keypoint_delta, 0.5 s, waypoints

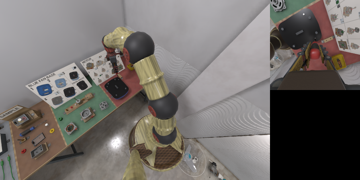R -185 656 607, 0 100 1, -32 0 95, 28. Camera 1704, 0 87 50, 100 0 0

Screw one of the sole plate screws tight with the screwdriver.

R498503502470500532532500466
